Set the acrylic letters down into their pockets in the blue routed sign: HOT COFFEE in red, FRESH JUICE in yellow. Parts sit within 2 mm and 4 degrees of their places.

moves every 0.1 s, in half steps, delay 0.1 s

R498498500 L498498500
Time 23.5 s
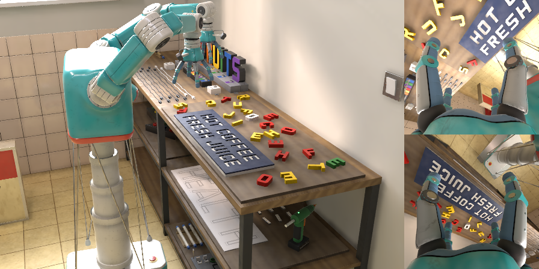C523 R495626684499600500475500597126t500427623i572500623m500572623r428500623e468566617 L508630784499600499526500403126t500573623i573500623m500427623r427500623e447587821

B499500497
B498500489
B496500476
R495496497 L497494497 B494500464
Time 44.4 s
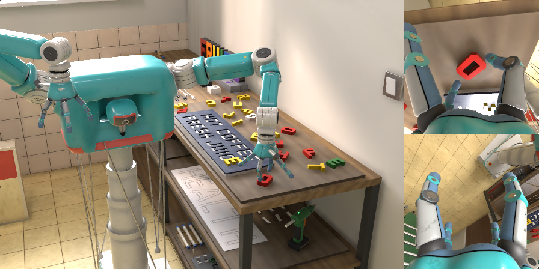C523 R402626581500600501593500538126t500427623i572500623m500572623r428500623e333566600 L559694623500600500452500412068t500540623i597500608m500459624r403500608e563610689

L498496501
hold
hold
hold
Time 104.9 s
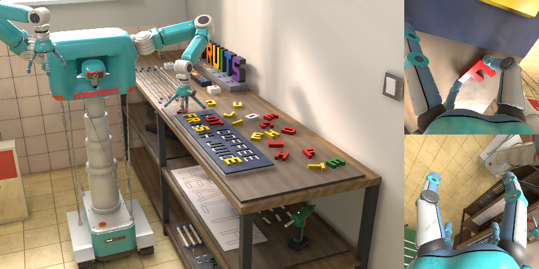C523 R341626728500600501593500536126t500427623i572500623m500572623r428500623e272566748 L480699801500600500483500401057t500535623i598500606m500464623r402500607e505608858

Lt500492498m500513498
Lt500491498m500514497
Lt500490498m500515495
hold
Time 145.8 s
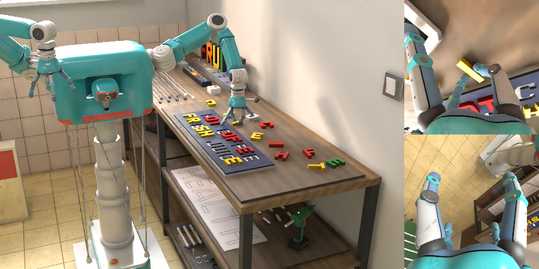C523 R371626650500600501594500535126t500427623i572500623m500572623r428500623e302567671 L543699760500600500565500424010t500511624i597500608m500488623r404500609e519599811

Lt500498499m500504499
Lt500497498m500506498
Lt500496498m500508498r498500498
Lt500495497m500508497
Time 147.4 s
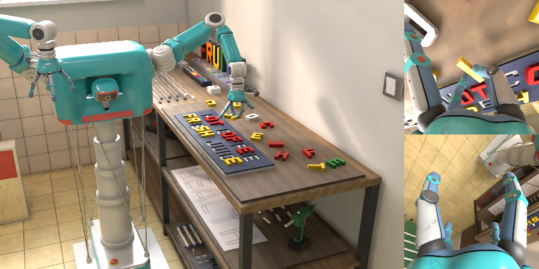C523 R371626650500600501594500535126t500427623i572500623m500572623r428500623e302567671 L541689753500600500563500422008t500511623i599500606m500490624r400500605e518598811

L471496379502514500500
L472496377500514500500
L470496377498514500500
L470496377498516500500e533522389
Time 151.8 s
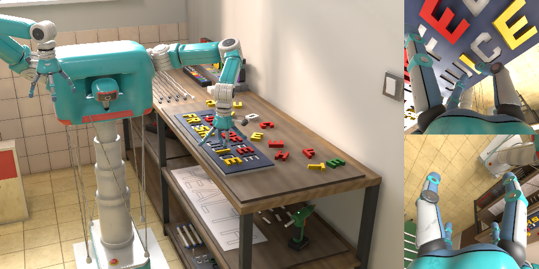C523 R371626650500600501594500535126t500427623i572500623m500572623r428500623e302566671 L524689677498600502536503407021t500517623i595500610m500483624r404500609e533613744

hold
Li502500498m500501499r498500498
Lt500503500m500497499r498500498
L504498507500504500500t500512500m500489500r498500498
L514498518500508500500t500520500m500480500r498500498
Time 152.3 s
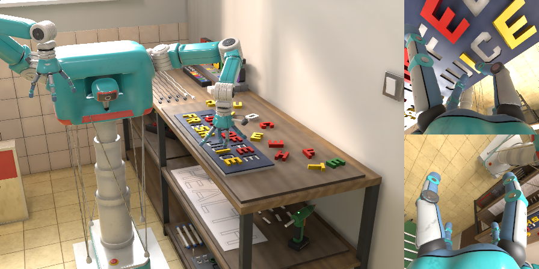C523 R371626650500600501594500535126t500427623i572500623m500572623r428500623e302566671 L524689677498600502535503407023t500518623i595500610m500482623r407500612e533613744

L535498540498518500500t500520500m500479500r498500498
L554498563498528500500r496500496
L566498579498536500500
L573498585498540500500
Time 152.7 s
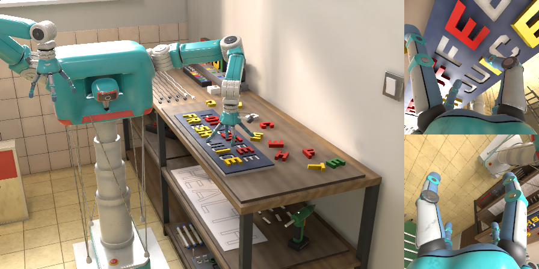C523 R371626650500600501594500535126t500427623i572500623m500572623r428500623e302566671 L532689687498600502520502402065t500540624i595500610m500461623r408500613e535612753

L577498586498542500500
L575498585498540500500
L574500583499540498500
L569502578499538498500
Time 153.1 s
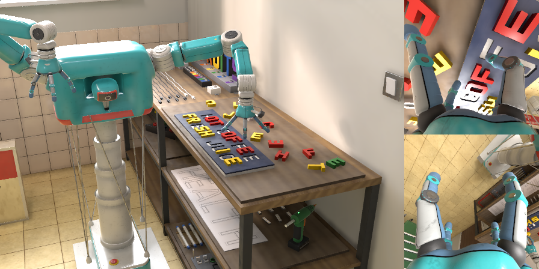C523 R371626650500600501594500535126t500427623i572500623m500572623r428500623e302567671 L549689706499600501490500401068t500540624i595500610m500459623r408500612e536610770

L556510564500530500500
L541516548500522500500
L526516529500514500500
L513510516500508500500
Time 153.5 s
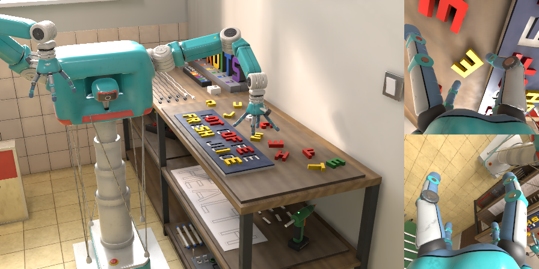C523 R371626650500600501594500535126t500427623i572500623m500572623r428500623e302567671 L560692719500600500469500405068t500540624i595500610m500459623r408500612e535609780

hold
hold
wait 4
L498504501
L498510501498500500500
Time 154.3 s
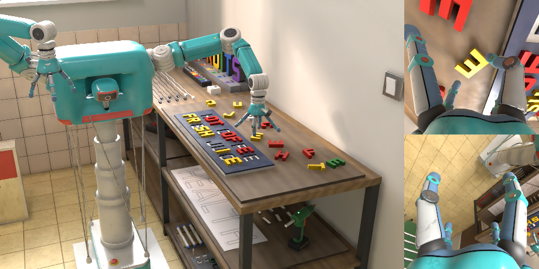C523 R371626650500600501594500535126t500427623i572500623m500572623r428500623e302566671 L561693720500600500467500406068t500540624i595500610m500459623r408500612e535609780

L498518501
L498522501
L498518500
L500512500e501498490
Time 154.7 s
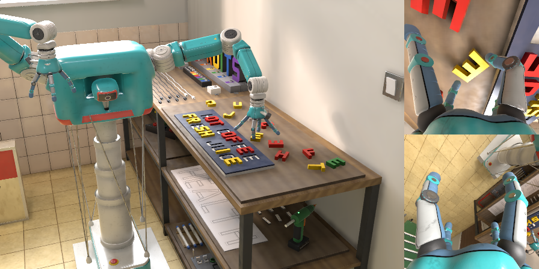C523 R371626650500600501594500535126t500427623i572500623m500572623r428500623e302566671 L560697720500600500467499406068t500540624i595500610m500459623r408500612e535610779

hold
hold
hold
Lt500493500i505500494m500508500r494500494
L500498502
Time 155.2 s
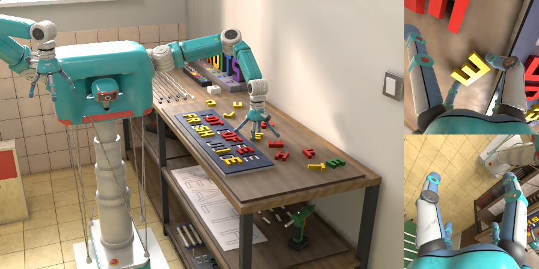C523 R371626650500600501594500535126t500427623i572500623m500572623r428500623e302567671 L560699720500600500467500406068t500540624i595500610m500459623r408500612e536610778

hold
Lt500497500i505500495r494500494
Lt500495499m500505500r494500494
Lt500493498m500508499r494500494
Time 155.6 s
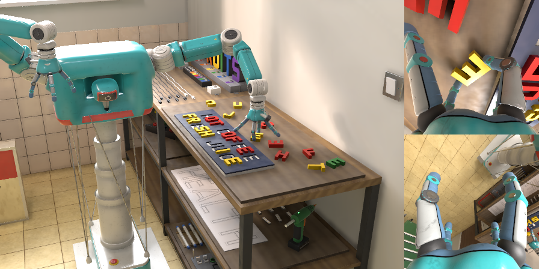C523 R371626650500600501594500535126t500427623i572500623m500572623r428500623e302567671 L560699720500600500467500406057t500535624i597500607m500464623r405500609e535610778

Lt500492498i502500498m500510499
Lt500491497m500512498
Lm500513497
Lt500491497m500515496
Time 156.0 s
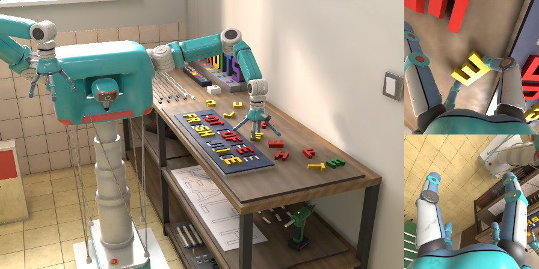C523 R371626650500600501594500535126t500427623i572500623m500572623r428500623e302567671 L560699720500600500467500406055t500534623i600500605m500465624r402500606e535610778

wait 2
L500488502
L500478502
L500462502
L500452502
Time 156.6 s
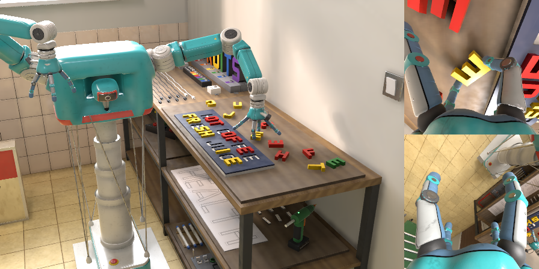C523 R371626650500600501594500535126t500427623i572500623m500572623r428500623e302567671 L560697720500600500467500406055t500534623i600500605m500465624r401500606e535609779

L500458502
L500472500
L500486500
hold
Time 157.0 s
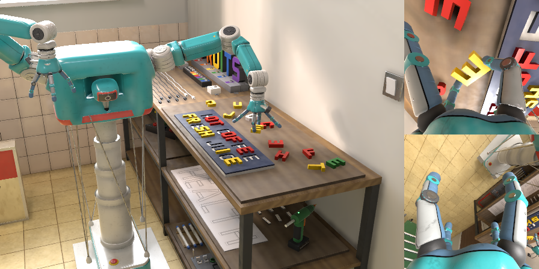C523 R371626650500600501594500535126t500427623i572500623m500572623r428500623e302567671 L560689720500600499467499406055t500534623i600500605m500465624r401500606e534607781

hold
hold
B493500500
B482500500
B471500500
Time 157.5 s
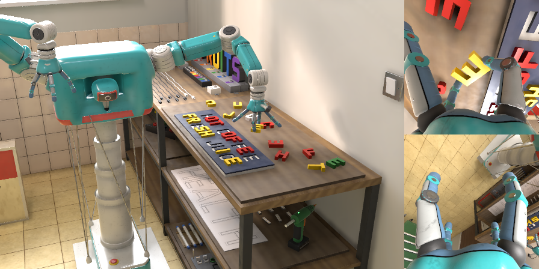C523 R371626651500600501594500535126t500427623i572500623m500572623r428500623e301567672 L560689720500600500467500406055t500534623i600500605m500465624r401500606e534607783

B460500500
B450500500
B443500500
B439500500
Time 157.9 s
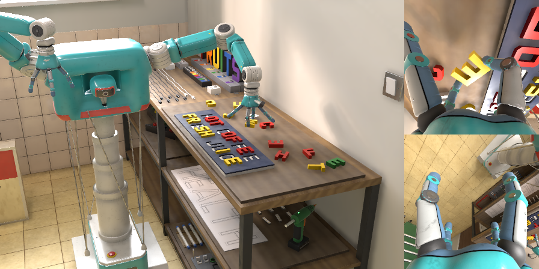C523 R364626670500600501594500535126t500427623i572500623m500572623r428500623e293567694 L553689739500600500467500406055t500534623i600500605m500465624r401500606e526607804

B437500500
B438500500
B442500500
B448500500
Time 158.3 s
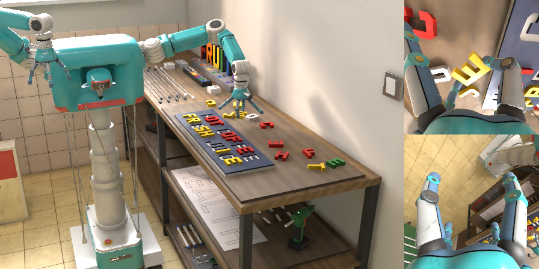C523 R355626693500600501594500535126t500427623i572500623m500572623r428500623e286567713 L545689762500600500467499406055t500534623i600500605m500465624r401500606e518607823

B456500500
B467500500
B479500500
hold
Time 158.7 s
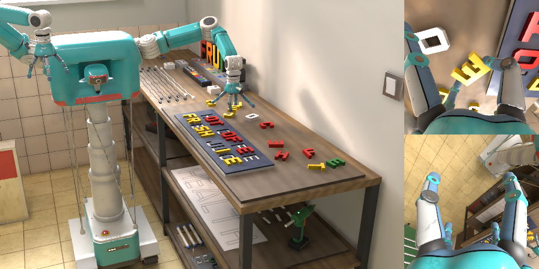C523 R348626711500600501594500535126t500427623i572500623m500572623r428500623e279567731 L538689780500600499467499406055t500534623i600500605m500465624r401500606e512607841

hold
hold
L493496496500504500500
L482496489500510500500
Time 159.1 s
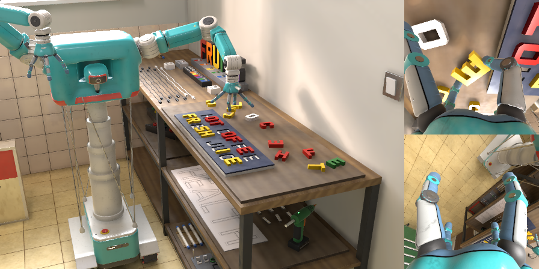C523 R348626712500600501594500535126t500427623i572500623m500572623r428500623e278567733 L537689781500600500467500406055t500534623i600500605m500465624r401500606e511607843

L461498467500522500500
L441498448500536500500
L427496438500546498500
L420494434500548498500
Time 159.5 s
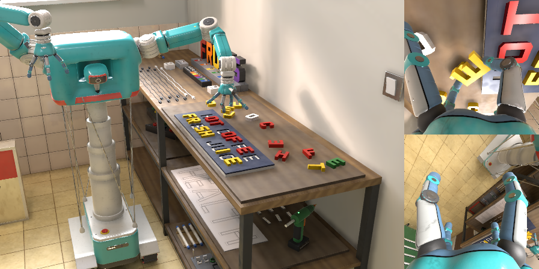C523 R348626712500600501594500535126t500427623i572500623m500572623r428500623e279567733 L529689774500600500452499412055t500534623i600500605m500465624r401500605e512608840

L417494431500550500500
L417496429500550500500
L418498432500548500500e499504434
L423500437498546500500
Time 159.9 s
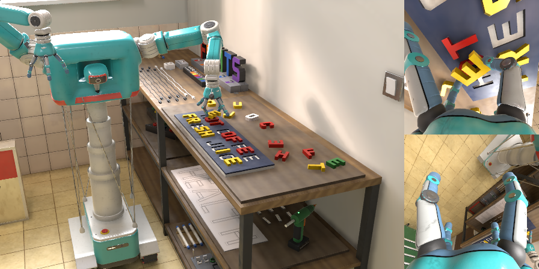C523 R348626712500600501594500535126t500427623i572500623m500572623r428500623e279567733 L512689759500600500423500436055t500534623i600500605m500465624r401500605e513610827

L439506449498538500500
L454514463500528500500
L472514478500516500500
L486510490500508500500
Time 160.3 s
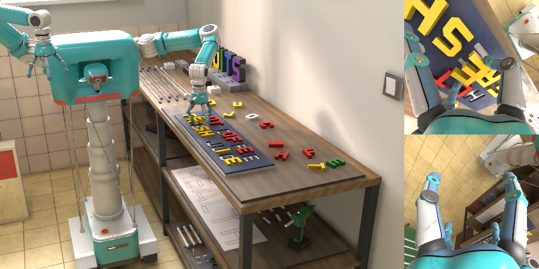C523 R348626712500600501594500535126t500427623i572500623m500572623r428500623e279567733 L498691747500600500408500461055t500534623i600500605m500465624r401500605e512612814

hold
hold
hold
hold
hold
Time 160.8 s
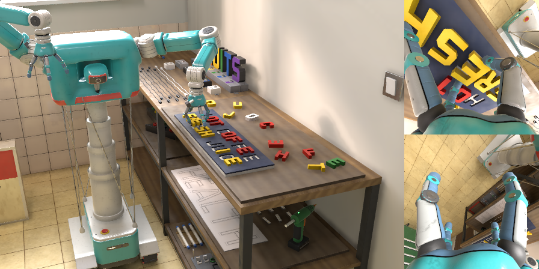C523 R348626712500600501594500535126t500427623i572500623m500572623r428500623e279567733 L496692746500600500407500464055t500534623i600500605m500465624r401500605e512613812

L501500502
L501502504
L501502504500500498500
L501502504
L501502504
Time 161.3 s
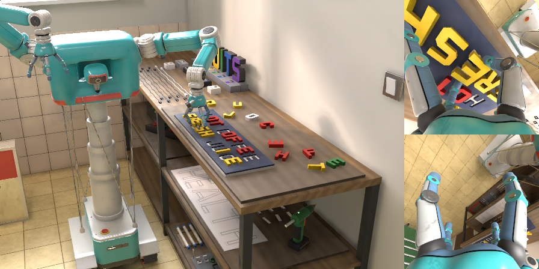C523 R348626712500600501594500535126t500427623i572500623m500572623r428500623e279567733 L497693746500600500407500464055t500534623i600500605m500465624r401500605e512613812

L501504504
L500504502
L500504502
L500504502
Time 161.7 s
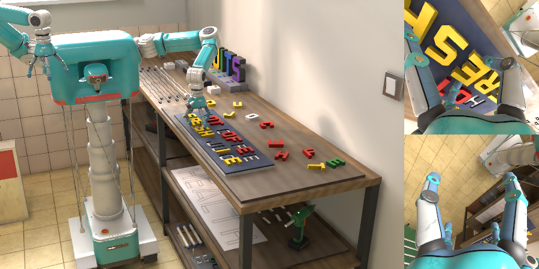C523 R348626712500600501594500535126t500427623i572500623m500572623r428500623e279567733 L497694747501600500407501464055t500534623i600500605m500465624r401500605e512614812

L500506502
L500504502
L500502500
L500500500
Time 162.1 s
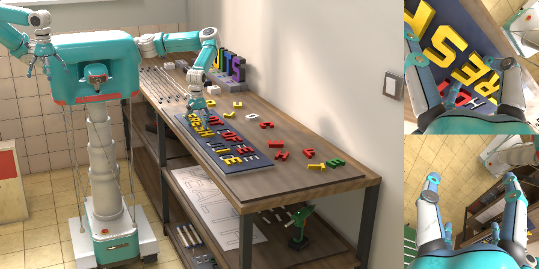C523 R348626712500600501594500535126t500427623i572500623m500572623r428500623e279567733 L497696747501600500407501464055t500534623i600500605m500465624r401500605e512615812

hold
Lt500499500i499500500m500503499r499500499
Lt500498501m500504499
Li501500499m500503499
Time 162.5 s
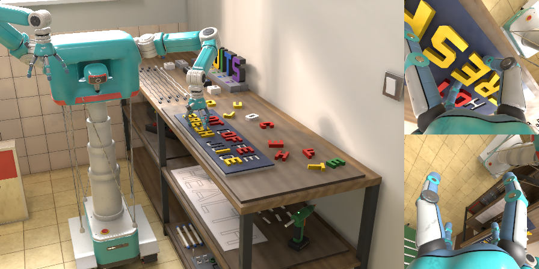C523 R348626712500600501594500535126t500427623i572500623m500572623r428500623e279567733 L497696747501600500407501464056t500534623i599500605m500465624r401500605e512615812

Lt500498500i502500498m500501500r500500501
Lt500500499m500500501
Lt500502499m500499500
L500498502t500503499m500497500
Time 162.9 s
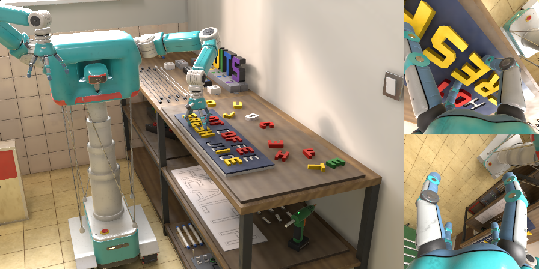C523 R348626712500600501594500535126t500427623i572500623m500572623r428500623e279567733 L497696747501600500407501464058t500535624i599500606m500464624r401500606e512615812

L500494502t500504500m500495500
L500488502t500504500i499500501m500494500r500500501
L500478502500498500500i498500502r501500502
L500472508500496500500i497500503m500499499
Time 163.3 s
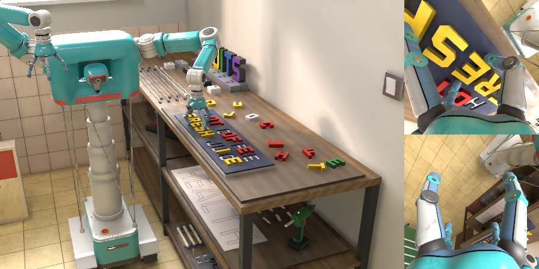C523 R348626712500600501594500535126t500427623i572500623m500572623r428500623e279567733 L497695747501600500407501464066t500539623i600500605m500460624r401500606e512614812

L504474532500484500500r502500502
L512478559500470500500
L518486589500454502500
L522494613500442502500
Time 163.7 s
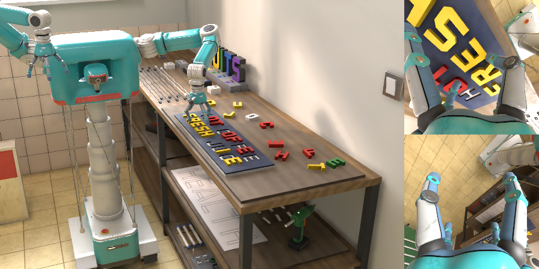C523 R348626712500600501594500535126t500427623i572500623m500572623r428500623e279567733 L498691753501600500412501453068t500541623i597500608m500459623r404500609e513611819

L524498624500438500500
L522498623500436500500
L522498623500436502500
L524500622500436502500
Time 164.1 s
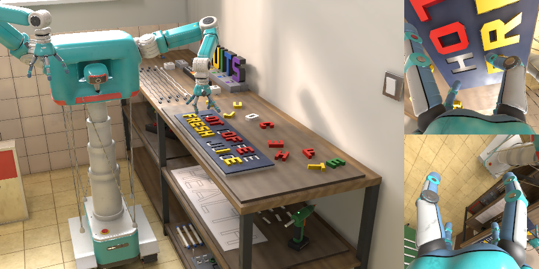C523 R348626712500600501594500535126t500427623i572500623m500572623r428500623e279567733 L503690779501600500442501419068t500541623i597500608m500459623r404500609e511606844

L524500622500436502500
L522500621500436500500e442474599
L522500617500438500500e438478589
L522502609500442502500e438480573
